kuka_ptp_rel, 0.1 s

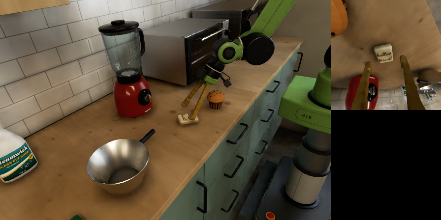R joints 47 16 149 5 57 -8, 479 -440 50, 42 -35 -84, 65 76 0, 86. Torso joints 258. Camera 1052 -43 495, -63 -57 -53, -62 78 -9

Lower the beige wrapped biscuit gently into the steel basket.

PTP_REL {A1 0.01, A2 0.85, A3 0.82, A4 0.01, A5 0.01, A6 -0.01}
